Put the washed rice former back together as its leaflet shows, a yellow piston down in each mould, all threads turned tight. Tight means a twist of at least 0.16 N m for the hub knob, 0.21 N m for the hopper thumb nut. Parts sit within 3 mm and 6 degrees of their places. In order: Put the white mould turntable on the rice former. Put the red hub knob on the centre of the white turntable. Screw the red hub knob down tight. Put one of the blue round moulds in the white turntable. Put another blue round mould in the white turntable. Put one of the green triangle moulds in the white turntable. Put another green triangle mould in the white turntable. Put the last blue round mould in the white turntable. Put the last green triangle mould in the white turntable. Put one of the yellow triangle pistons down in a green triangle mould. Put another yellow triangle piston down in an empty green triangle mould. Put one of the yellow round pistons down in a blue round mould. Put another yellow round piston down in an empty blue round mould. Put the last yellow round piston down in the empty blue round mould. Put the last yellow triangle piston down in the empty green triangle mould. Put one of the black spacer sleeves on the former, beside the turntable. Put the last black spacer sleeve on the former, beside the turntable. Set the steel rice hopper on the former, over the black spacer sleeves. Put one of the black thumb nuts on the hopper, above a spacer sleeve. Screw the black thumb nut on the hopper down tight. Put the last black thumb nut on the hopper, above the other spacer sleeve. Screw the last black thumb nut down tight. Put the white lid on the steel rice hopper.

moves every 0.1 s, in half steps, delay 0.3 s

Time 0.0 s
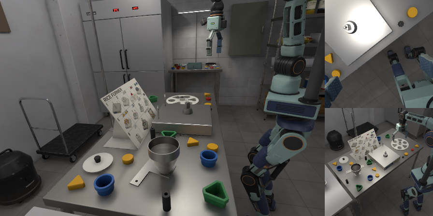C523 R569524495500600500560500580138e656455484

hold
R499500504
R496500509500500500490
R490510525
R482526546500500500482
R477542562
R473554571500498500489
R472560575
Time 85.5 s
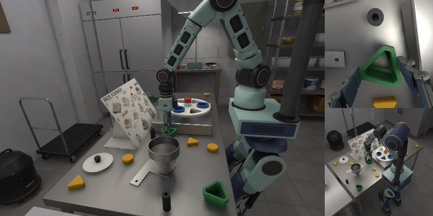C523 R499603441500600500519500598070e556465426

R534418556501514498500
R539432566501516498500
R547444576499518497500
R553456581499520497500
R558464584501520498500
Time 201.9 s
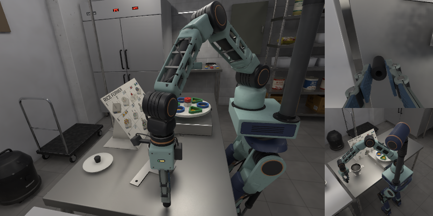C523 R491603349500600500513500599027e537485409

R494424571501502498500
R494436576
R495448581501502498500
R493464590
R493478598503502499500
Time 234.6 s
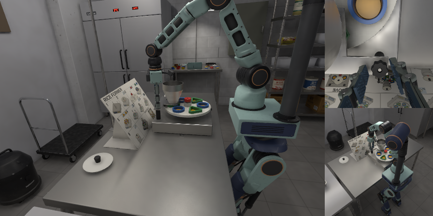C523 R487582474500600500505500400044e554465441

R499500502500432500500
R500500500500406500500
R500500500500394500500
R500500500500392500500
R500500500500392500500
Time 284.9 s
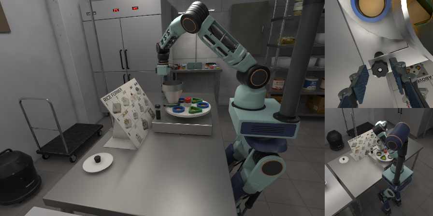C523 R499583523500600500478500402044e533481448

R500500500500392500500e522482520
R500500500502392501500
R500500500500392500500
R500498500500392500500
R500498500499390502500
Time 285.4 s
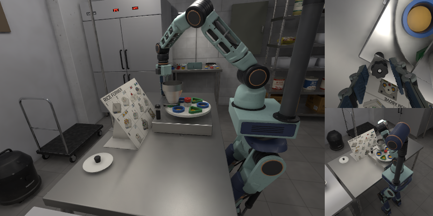C523 R499583523500600500568500426044e539476454

R500500500499392502500
R500500500500390500500
R498500499500390500500
R500500500500390500500e516494516
R500498500502392501500
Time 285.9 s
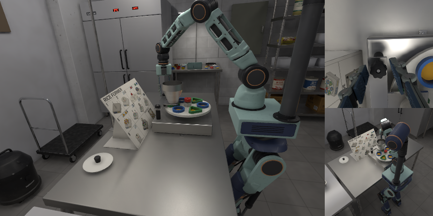C523 R499583523500600500598500519044e546472461

R500500500502392501500
R500500500500392500500
R500500500500390500500
R500500500500390500500
R500500500500390500500
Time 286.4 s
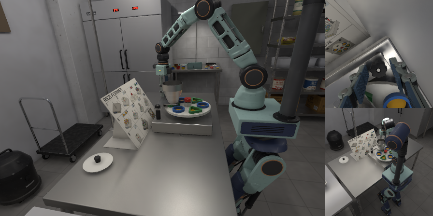C523 R499583523500600500534500594044e551470466

R500500500500392500500
R500500500500392500500
R500500500500392500500
R500500500500394500500
R500500500500390500500
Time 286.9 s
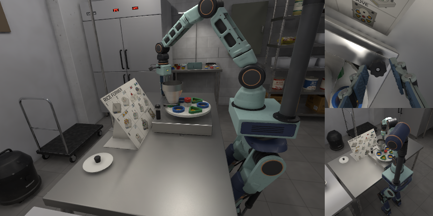C523 R499583523500600500436500577044e556469472

R500498500500390500500e513500514
R500500500499390502500
R498500499499416502500
R500500500500460500500
hold
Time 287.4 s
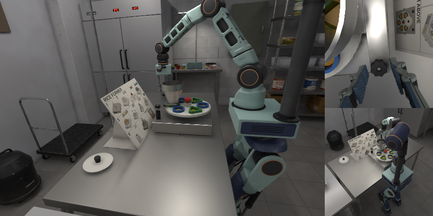C523 R499583523500600500401500486044e560470476

hold
R502500501500500500460
R502500501500500500460
R500500500500500500460
hold
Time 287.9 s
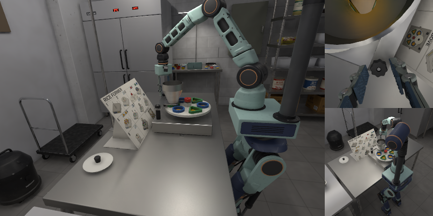C523 R499583523500600500409500459044e560470477

hold
hold
R500500500500500500460
hold
hold
hold
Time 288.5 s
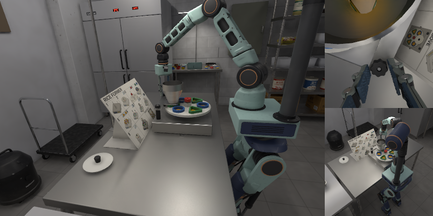C523 R499583523500600500409500459029e560470477

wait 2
R502500501500544500500
R502500501500588500500
R502500501500604500500
R500500500500604500500
R500500500500604500500
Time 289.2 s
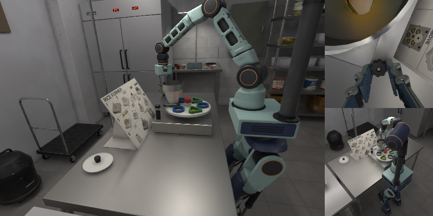C523 R499583523500600500402500480028e559469476

R500500500500604500500
R500500500500604500500
R499500502500604500500
R499500502500604500500
R499500502500604500500e479504478
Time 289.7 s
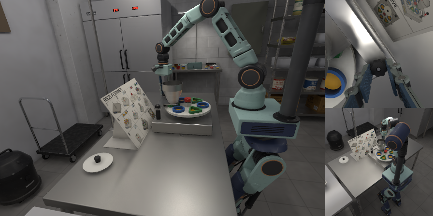C523 R499583523500600500429500570028e556469471

R499500502498604499500
R499500502498604499500
R498500503500604500500
R499500504500604500500
R499500504500602500500
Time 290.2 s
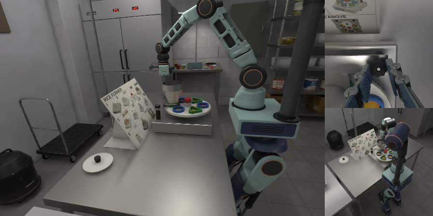C523 R499583523500600500528500596028e551470465

R499500504500602500500
R499500504500606500500
R501500506500604500500e476512478
R501500506500604500500
R501500506500604500500
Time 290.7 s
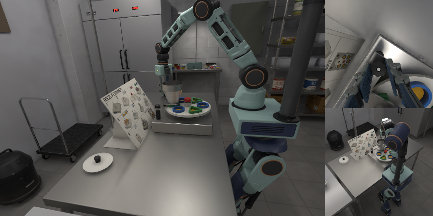C523 R499583522500600500592500539028e546472460

R501500506500602500500
R501500506500604500500
R504500505500604500500
R504500505501604498500
R504500505499604497500e471524475
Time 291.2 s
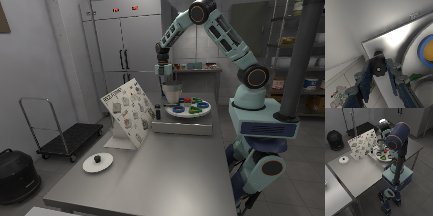C523 R499583522500600500584500445028e540475454

R504500505499604497500
R504500505499604497500
R505500503499598497500
R505500503499562497500
hold
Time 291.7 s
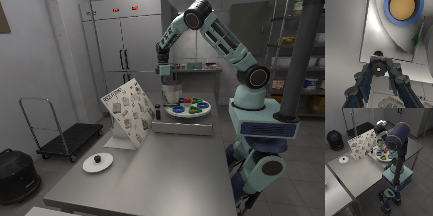C523 R498583523499600500502500400028e533481448

hold
hold
R505500503500500500515
hold
hold
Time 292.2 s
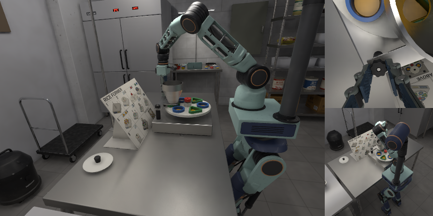C523 R498583523499600500465500406028e532482447

R500502500
hold
hold
R500500500498490499500
R500502500500474500500
